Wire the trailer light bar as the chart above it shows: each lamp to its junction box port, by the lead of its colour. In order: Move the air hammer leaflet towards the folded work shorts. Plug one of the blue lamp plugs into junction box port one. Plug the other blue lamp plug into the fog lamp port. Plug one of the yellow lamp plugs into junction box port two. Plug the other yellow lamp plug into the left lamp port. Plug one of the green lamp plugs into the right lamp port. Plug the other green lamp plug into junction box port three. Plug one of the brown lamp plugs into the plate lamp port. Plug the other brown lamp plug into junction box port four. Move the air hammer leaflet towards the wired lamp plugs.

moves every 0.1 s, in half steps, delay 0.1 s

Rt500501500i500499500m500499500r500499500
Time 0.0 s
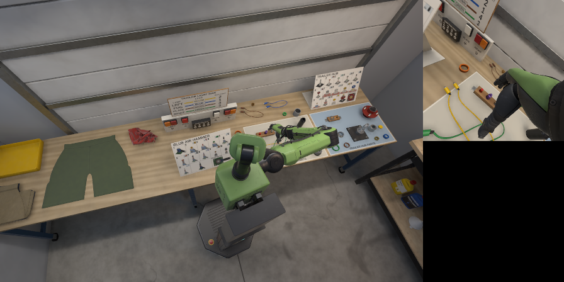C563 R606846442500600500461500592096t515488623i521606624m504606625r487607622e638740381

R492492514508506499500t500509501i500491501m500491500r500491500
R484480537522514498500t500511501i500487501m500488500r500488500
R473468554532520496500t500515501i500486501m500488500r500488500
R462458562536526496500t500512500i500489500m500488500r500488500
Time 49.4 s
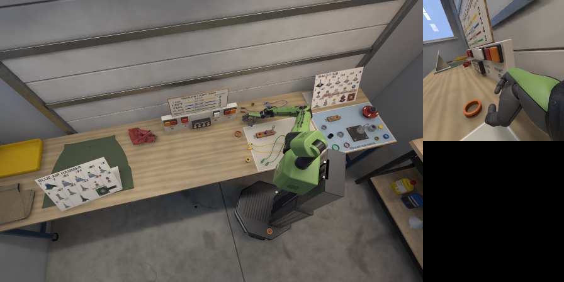C563 R565883488445564447422483560016t517525606i517569607m506544574r490540566e652811464

R499532502e496534505
R499520502e497522503
R500508500
hold
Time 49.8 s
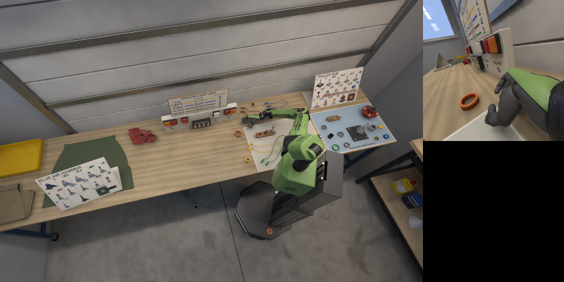C563 R565890488446564445421484559016t517525606i517569607m506544574r490540566e652818465

hold
hold
hold
R513498519505498497500
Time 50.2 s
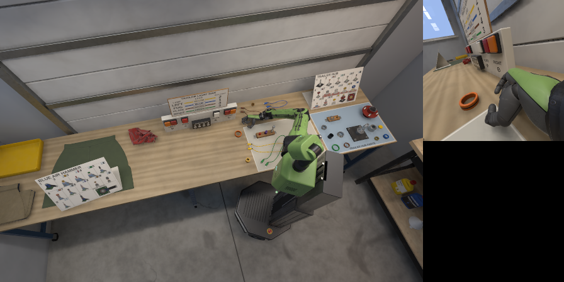C563 R565890488446564446421484559016t517525606i517569607m506544574r490540566e652818465

R527496540511496493500
R538490557515494491500
R547484565516492490500
R557478573513494487500
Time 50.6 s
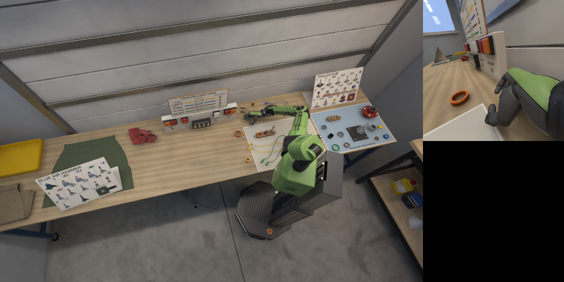C563 R571889497451571450418483555016t517525606i517569607m506544574r490540566e650815467

R567472576509498486500
R575472572500504487500
R579474568495510488500
R586484563490520487500
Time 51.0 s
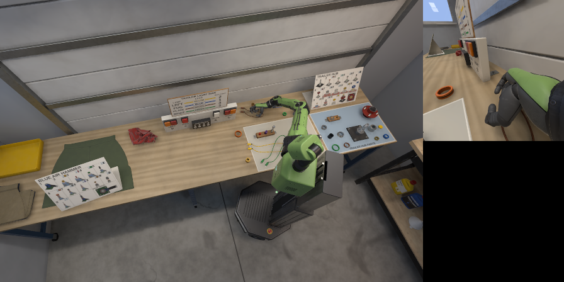C563 R586883513458577452417488555016t517525606i517569607m506544574r490540566e648808471

R590492561489528485500
R591500560490534487500
R592506558493538486500
R592510555496540486500
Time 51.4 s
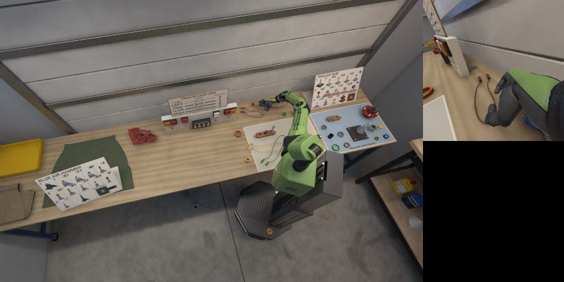C563 R605882526455578456430500572016t517525606i517569607m506544574r490540566e648807471

R589512553499540486500
R581510549501538486500
R574508543503534487500
R566506536505528488500
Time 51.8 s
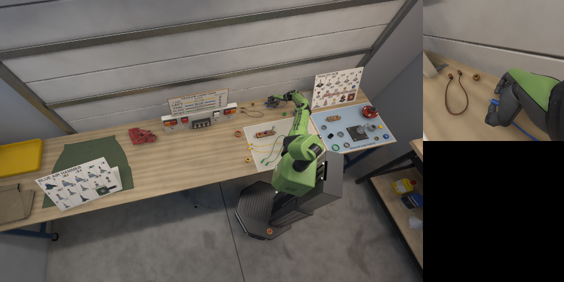C563 R623884537453583469454507588016t517525606i517569607m506544574r490540566e650809469

R555506530506524489500
R545504524505520491500
R534502518505514494500
R520500511503508497500
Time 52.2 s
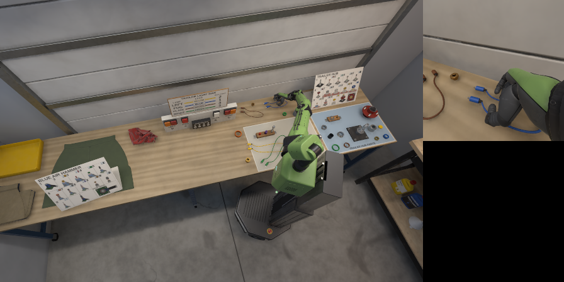C563 R634885544454587480469506595016t517525606i517569607m506544574r490540566e652810468

R507500504
hold
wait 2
R480496496499494502500
R461492491497486503500
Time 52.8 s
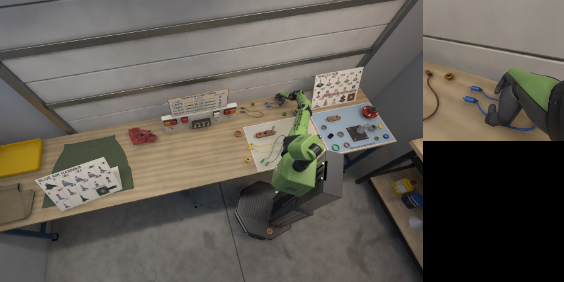C563 R636885545454587481472506596016t517525606i517569607m506544574r490540566e652811468

R443486484495480506500
R433484478494476508500
R420478471492470509500
R413476461491466511500
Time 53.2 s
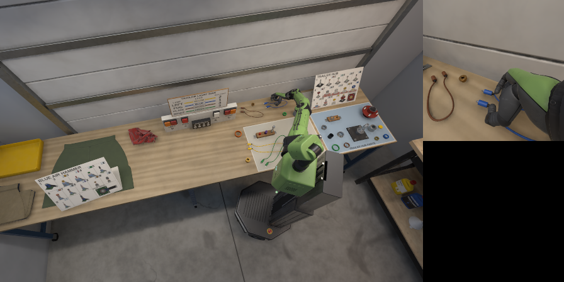C563 R625883541454585473459507591016t517525606i517569607m506544574r490540566e650808470

R409472456491464511500
R410470449490464512500
R414468444488462511500
R419466438488460511500
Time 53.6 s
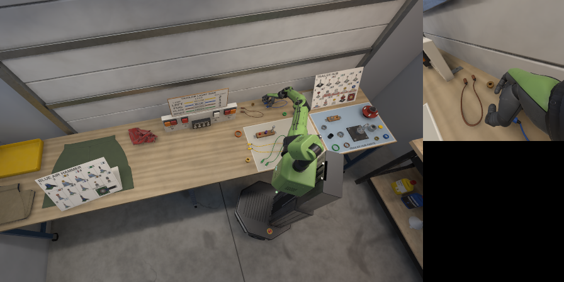C563 R606877532457579456437509577016t517525606i517569607m506544574r490540566e646803473

R423466434488460511500
R426464429488460511500
R433462424487458510500
R438462421487458510500
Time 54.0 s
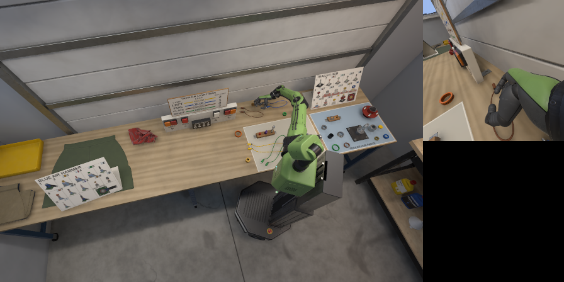C563 R590870518466572439417509555016t517525606i517569607m506544574r490540566e642798475

R449462424485462509500
R458464429486466507500
R467468436488468505500
R476472444489472507500
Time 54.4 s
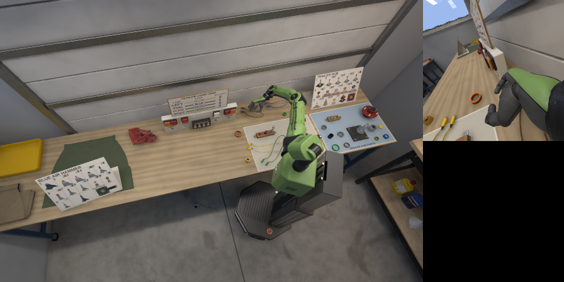C563 R579862501482564425405507529016t517525606i517569607m506544574r490540566e636792477

R487482466493484505500
R495494488
hold
hold
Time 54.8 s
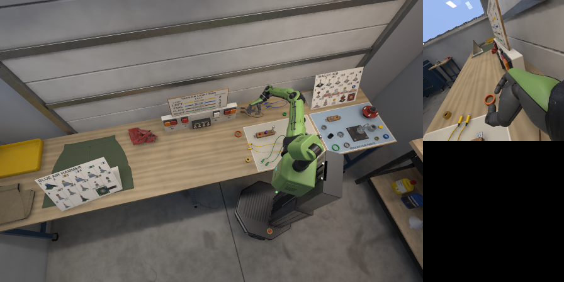C563 R576858493490560420402506516016t517525606i517569607m506544574r490540566e634790478

B502500496
B506500485
B513500469
R502500501 B520499453
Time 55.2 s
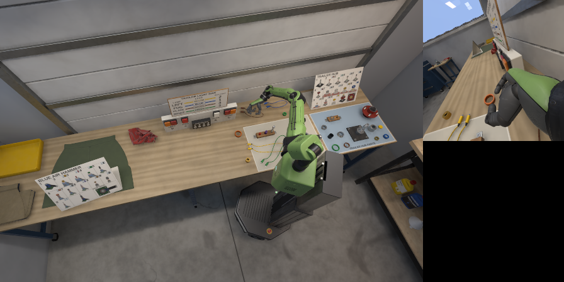C563 R577858494489560420402506518016t517525606i517569607m506544574r490540566e635790478

B526499440
B530498431
R502500501 B532498426
B533498425
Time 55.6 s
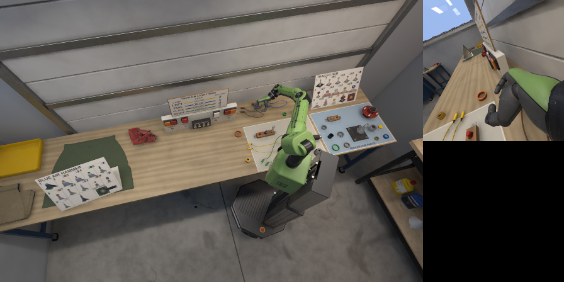C563 R591858503477559423406506533016t517525606i517569607m506544574r490540566e646790478

B531498429
B527498436
B522498447
R499498497 B516499463
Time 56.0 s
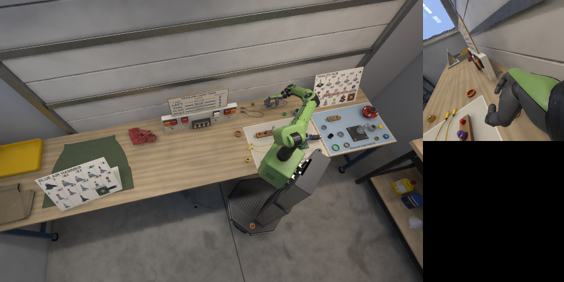C563 R611858511461559429415506552016t517525606i517569607m506544574r490540566e660790475

B509499481
R496498499
R496498499
hold
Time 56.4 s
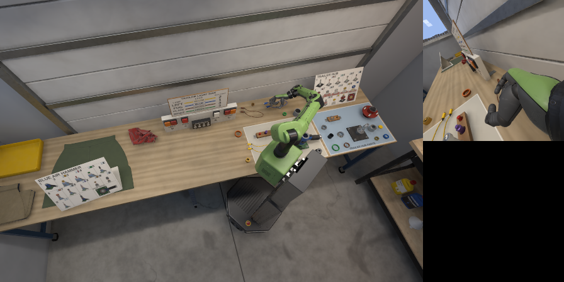C563 R619858512456559432418506558016t517525606i517569607m506544574r490540566e664790473

hold
hold
R500504500
R500512500e500514500
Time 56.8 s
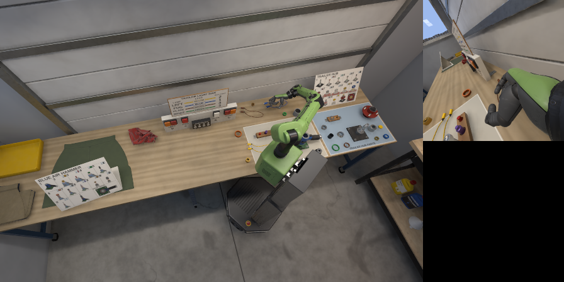C563 R618858512457559432418506557016t517525606i517569607m506544574r490540566e664790473

R500526500e500528500
R500542500e500540500
R500552502e500546498
R500558500e502550499
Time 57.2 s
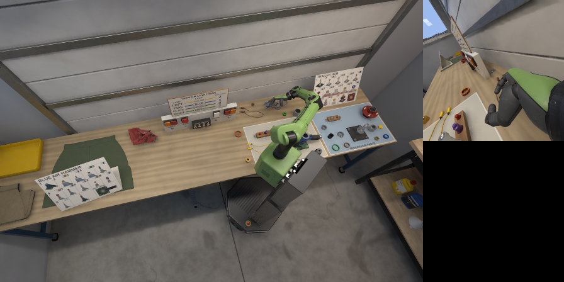C563 R618863512457560432418506557016t517525606i517569607m506544574r490540566e664795473

R500554500e502548499
R500548502e500546500
R499546504e500546500
R499546504e500546500
